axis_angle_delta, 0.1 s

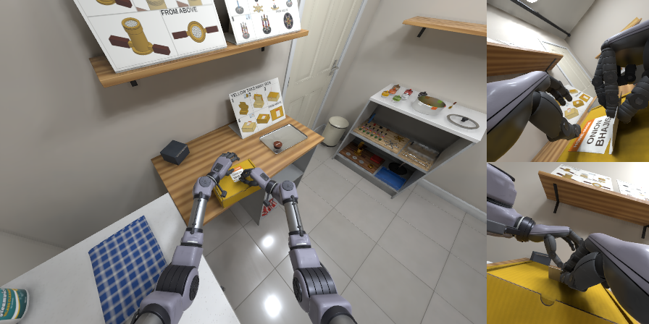R 685 7 105, 31 73 -61, 60 34 72, 0, tips 15 39 124, 21 50 126, 5 50 125, -12 43 56, -28 40 50. L 756 46 128, 65 -40 -64, -54 34 -77, 47, tips 15 -15 124, 23 -77 125, 5 -78 125, -14 -79 122, -35 -79 110. Base. Head 0 50. Camera 237 0 766, 64 0 -77, 0 -100 0

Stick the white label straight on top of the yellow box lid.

right position: 0.0 0.0 0.0; rotation: 0.04 -0.17 0.98 0.1; thumb: 0.2 1.6 -0.6; index: -0.1 -0.8 -0.3; middle: 0.0 -0.3 -0.1; ring: 0.0 0.0 0.0; little: 0.0 0.0 0.0
left position: 0.5 -0.6 -0.9; rotation: 0.53 0.52 0.67 0.1; gripper: 4.7; thumb: 0.0 0.0 0.0; index: 0.0 0.1 0.0; middle: 0.0 0.0 0.0; ring: 0.0 0.0 0.0; little: 0.0 0.0 0.0
base: 0.0 0.0 0.0
